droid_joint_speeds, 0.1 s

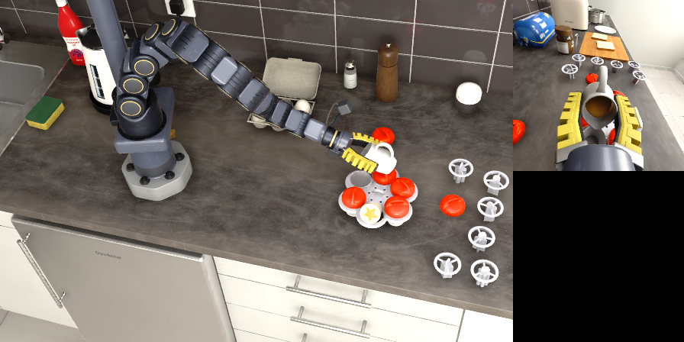R joints -3 18 29 33 -15 -27 142, 514 -97 132, 89 -34 -31, -34 -94 5, 42. Camera 395 -1109 1278, -9 65 -75, 99 1 -11

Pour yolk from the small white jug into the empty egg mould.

[0.04, 0.16, -0.10, 0.02, -0.47, -0.30, 0.31, 0.63]
